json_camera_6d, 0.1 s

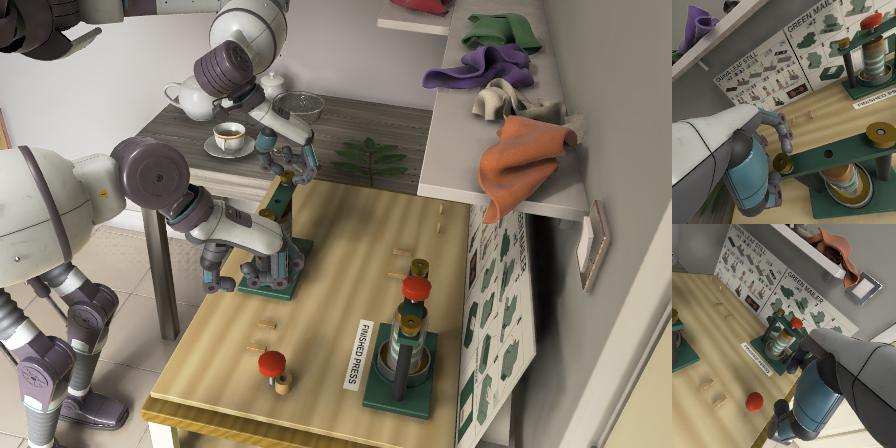R -123 97 899, -3 81 59, 99 -5 13, 29, tips 24 24 134, 25 92 135, 8 54 93. L -97 -93 1238, -4 80 60, -100 0 -6, 6, tips 7 -39 134, 42 -76 135, 9 -56 87. Base. Camera 841, 6 -81 -58
{"right": {"position": [-0.123, 0.097, 0.899], "rotation": [-0.133, -0.588, 0.798, 0.991, -0.052, 0.127], "gripper": 0.029, "thumb": [0.024, 0.024, 0.134], "index": [0.025, 0.092, 0.135], "middle": [0.008, 0.054, 0.093]}, "left": {"position": [-0.097, -0.093, 1.238], "rotation": [0.046, 0.598, -0.800, -0.998, -0.001, -0.058], "gripper": 0.006, "thumb": [0.007, -0.039, 0.134], "index": [0.042, -0.076, 0.135], "middle": [0.009, -0.056, 0.087]}, "base": [0.000, 0.000, 0.000]}

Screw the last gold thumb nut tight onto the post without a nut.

{"right": {"position": [-0.123, 0.097, 0.899], "rotation": [-0.133, -0.588, 0.798, 0.991, -0.052, 0.127], "gripper": 0.029, "thumb": [0.024, 0.024, 0.134], "index": [0.025, 0.092, 0.135], "middle": [0.008, 0.054, 0.093]}, "left": {"position": [-0.097, -0.093, 1.238], "rotation": [0.045, 0.597, -0.801, -0.998, -0.002, -0.058], "gripper": 0.014, "thumb": [0.019, -0.034, 0.133], "index": [0.032, -0.082, 0.135], "middle": [0.009, -0.056, 0.087]}, "base": [0.000, 0.000, 0.000]}
